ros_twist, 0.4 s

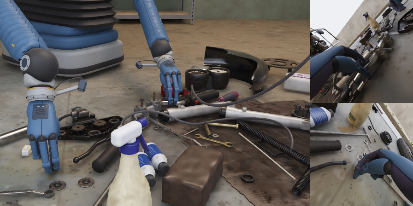R 735 -706 21, -5 7 -100, 70 -71 -9, 10, tips 14 29 144, 23 54 142, 7 53 143, -9 33 63. L 777 -218 34, 32 -30 -90, -66 60 -44, 34, tips 14 -17 145, 23 -67 143, 6 -66 142, -9 -31 70. Camera 1291 -1134 442, -50 79 -37, 84 54 3

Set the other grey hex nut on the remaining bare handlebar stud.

right_twist: {linear: {x: 0.000, y: -0.002, z: 0.123}, angular: {x: 0.00, y: 0.00, z: 0.00}}
right_gripper: {position: 0.000}
right_thumb: {thumb_x: 0.000, thumb_y: 0.000, thumb_z: 0.000}
right_index: {index_x: 0.000, index_y: 0.000, index_z: 0.000}
right_middle: {middle_x: 0.000, middle_y: 0.000, middle_z: 0.000}
right_ring: {ring_x: 0.000, ring_y: 0.000, ring_z: 0.000}
left_twist: {linear: {x: 0.000, y: 0.000, z: 0.000}, angular: {x: 0.00, y: 0.00, z: 0.00}}
left_gripper: {position: 0.035}
left_thumb: {thumb_x: 0.000, thumb_y: 0.000, thumb_z: 0.000}
left_index: {index_x: 0.000, index_y: 0.000, index_z: 0.000}
left_middle: {middle_x: 0.000, middle_y: 0.000, middle_z: 0.000}
left_ring: {ring_x: 0.000, ring_y: 0.000, ring_z: 0.000}
